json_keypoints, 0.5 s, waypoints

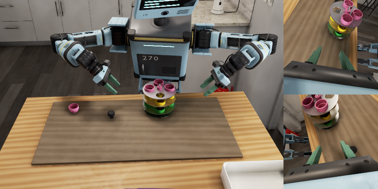R 446 -194 134, 0 67 -74, 100 -2 -2, 62. L 445 246 155, 11 -66 -74, -99 -17 1, 58. Base. Camera 1614 87 920, -82 -10 -57, -12 99 -1
{"right": {"points": [446.2, -274.4, 223.6, 405.2, -193.3, 135.0, 487.4, -195.0, 133.7]}, "left": {"points": [432.2, 324.8, 244.6, 406.7, 238.8, 155.7, 483.9, 252.2, 155.1]}, "base": [0.0, 0.0, 0.000]}

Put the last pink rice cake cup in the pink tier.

{"right": {"points": [524.8, -451.1, 170.2, 457.3, -389.8, 82.1, 534.5, -361.6, 80.8]}, "left": {"points": [432.5, 324.9, 244.3, 406.9, 239.0, 155.4, 484.0, 252.3, 154.8]}, "base": [-0.1, -0.2, 0.000]}
